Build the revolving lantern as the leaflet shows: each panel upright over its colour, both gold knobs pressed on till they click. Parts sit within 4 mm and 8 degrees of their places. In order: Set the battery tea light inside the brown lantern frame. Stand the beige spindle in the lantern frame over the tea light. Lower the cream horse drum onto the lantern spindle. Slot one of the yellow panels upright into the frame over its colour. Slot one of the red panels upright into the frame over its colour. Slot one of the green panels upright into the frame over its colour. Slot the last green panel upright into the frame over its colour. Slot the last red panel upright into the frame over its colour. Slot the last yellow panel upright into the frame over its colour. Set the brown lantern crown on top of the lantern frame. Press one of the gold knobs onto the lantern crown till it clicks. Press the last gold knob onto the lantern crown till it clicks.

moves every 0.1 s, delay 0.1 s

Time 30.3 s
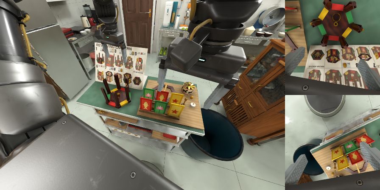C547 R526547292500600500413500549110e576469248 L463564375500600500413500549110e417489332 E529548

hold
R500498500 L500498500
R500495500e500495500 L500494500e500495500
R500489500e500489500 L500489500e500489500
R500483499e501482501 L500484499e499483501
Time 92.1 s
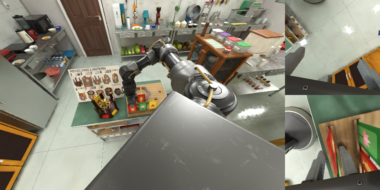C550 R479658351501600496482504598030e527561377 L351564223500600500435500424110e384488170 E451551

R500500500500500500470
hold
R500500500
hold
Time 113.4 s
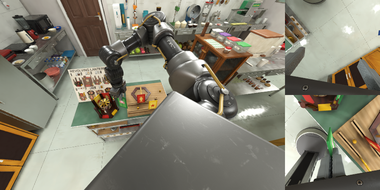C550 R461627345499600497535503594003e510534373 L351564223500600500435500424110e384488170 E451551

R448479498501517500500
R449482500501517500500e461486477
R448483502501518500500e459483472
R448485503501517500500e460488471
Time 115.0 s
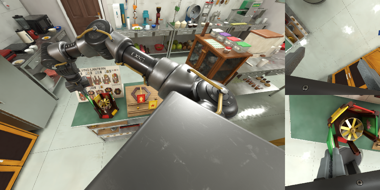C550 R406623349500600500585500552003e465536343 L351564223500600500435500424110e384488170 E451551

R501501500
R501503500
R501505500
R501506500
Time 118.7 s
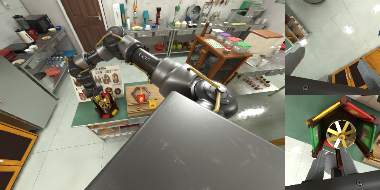C550 R422640353499600500570501572030e478542356 L351564223500600500435500424110e384488170 E451551

R556498516499480500500
R556500515499480500500
R556501515499480500500
R557502516499480499500e553503521
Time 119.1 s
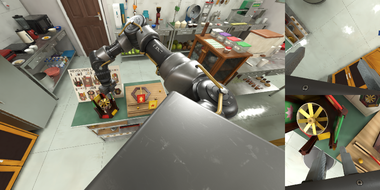C550 R445639360499600499547502588030e498537369 L351564223500600500435500424110e384488170 E451551

R557502516499480500500
R557504516499480500500e557510515
R556504516499480500500e557508511
R555506515499480499500e557513508
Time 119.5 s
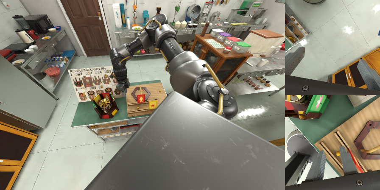C550 R468640367499600497519503598030e521539376 L351564223500600500435500424110e384488169 E451551

R553506515499481499500
R546508513499484499500
R536509510499487500500e535510499
R524510506500490500500e524511499
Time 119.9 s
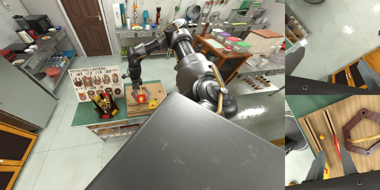C550 R489643373500600496493504600030e542543378 L351564223500600500435500424110e383488170 E451551

R513509504500494500500e513511499
R504505502500497500500
hold
hold
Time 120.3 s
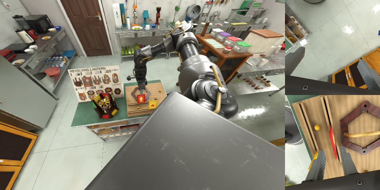C550 R496646375500600495483505598030e549547378 L351564223500600500435500424110e384488170 E451551

hold
R499507500
R499516500
R500523500
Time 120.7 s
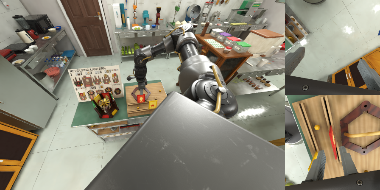C550 R496647375500600496483504598030e549547378 L351564223500600500435500424110e384488170 E451551

R500525500
R500521499
R500514499
R501507499
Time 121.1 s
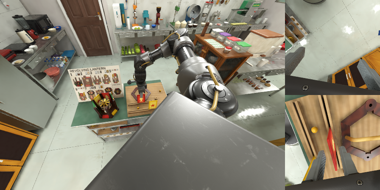C550 R496656375501600495483505598030e546552378 L351564223500600500435500424110e384488169 E451551

hold
hold
R500499500500500500470
hold
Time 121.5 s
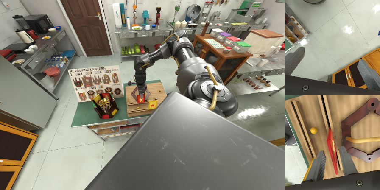C550 R496658375501600496483504598030e546553379 L351564223500600500435500424110e384488170 E451551

hold
hold
hold
hold
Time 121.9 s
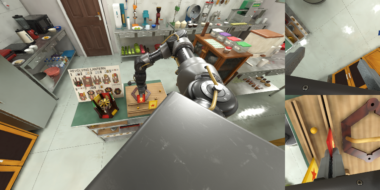C550 R496658375501600495483505598003e546553378 L351564223500600500435500424110e384488170 E451551

hold
hold
R499492500
R499483500
R496474496500501500500
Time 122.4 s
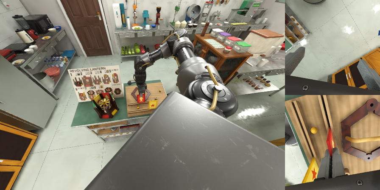C550 R496656375500600496483504598003e546553378 L351564223500600500435500424110e384488170 E451551

R492470491
R482468482501501499500
R474468475501502499500e476482501
R466468471501502500500e467479500
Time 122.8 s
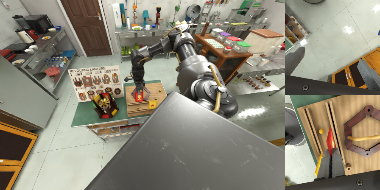C550 R491644370501600497484503599003e545547378 L351563223500600500435500424110e383488170 E451551

R463469471500502500500
R461471472500502500500
R460473474500503500500
R459474476501503500500
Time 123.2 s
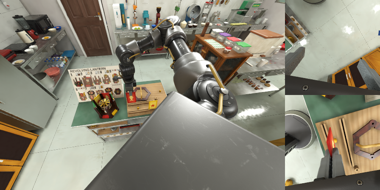C550 R476632358500600497488503599003e531540378 L351564223500600500435500424110e384488170 E451551

R457474477e453475487
R455475478500502500500e454470483
R453476479500502500500e454474480
R452479481501503500500e455483479
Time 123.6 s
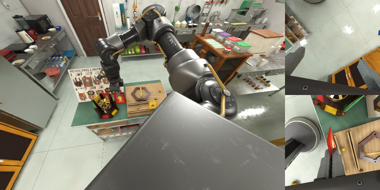C550 R458621349501600498491502600003e512530373 L351564223500600500435500424110e384488170 E451551

R450481483e457487478
R449486486501502501500
R449491489501502501500
R453500492500502501500
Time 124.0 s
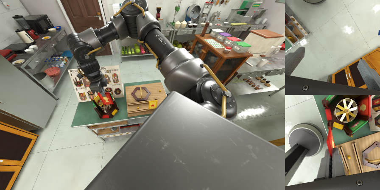C550 R437614342500600499494501600003e493524363 L351564223500600500435500424110e384488170 E451551

R461508496500502501500
R475517499
R488521501501501500500
R498519501
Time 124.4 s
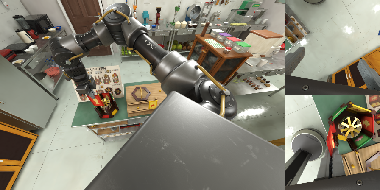C550 R423618340500600499497501600003e480527355 L351564223500600500435500424110e384488170 E451551

R501512501
hold
R500501500
hold
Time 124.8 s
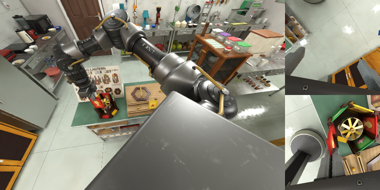C550 R423623340500600500497500600003e478531354 L351564223500600500435500424110e384488169 E451551

hold
hold
R501501500
R501503500
R501504500
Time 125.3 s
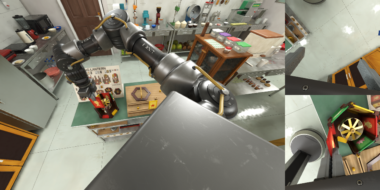C550 R423623340500600500497500600003e478531355 L351564223500600500435500424110e384488170 E451551

R500504500
R500504500
R500505499
R500505500
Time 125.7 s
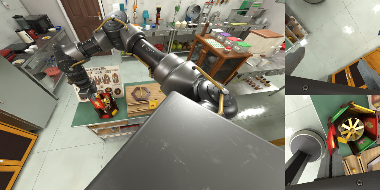C550 R423624340500600500497500600003e478532355 L351564223500600500435500424110e384488170 E451551

R501504500
hold
hold
R500500500
